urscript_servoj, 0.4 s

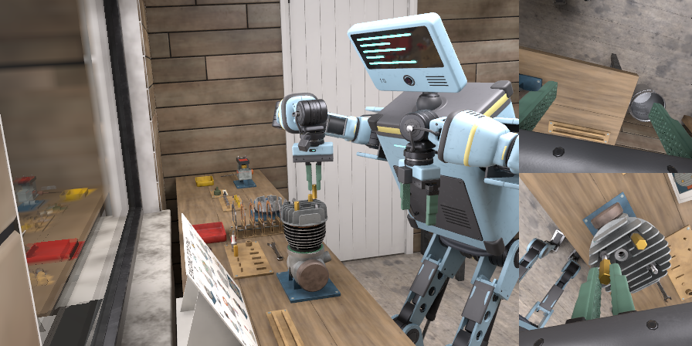R joints 133 28 -88 101 106 -96 -156, 470 -97 323, -1 0 -100, 77 -64 -1, 12. L joints 125 51 -79 126 105 -100 57, 389 204 302, 0 -1 -100, 34 94 -1, 110. Torso joints 403. Base. Camera 1253 959 672, -49 -84 -23, -86 51 -6
servoj([2.3191, 0.4897, -1.5397, 1.7647, 1.8511, -1.6831, -2.7290]) # right
rq_move(227) # right
servoj([2.1847, 0.8915, -1.3735, 2.1966, 1.8344, -1.7540, 0.9963]) # left
rq_move(0) # left
set_torso([0.403])
set_base([0.000, 0.000, 0.0000])

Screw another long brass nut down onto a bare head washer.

servoj([2.3019, 0.5039, -1.5335, 1.7916, 1.8318, -1.6747, -2.7952]) # right
rq_move(254) # right
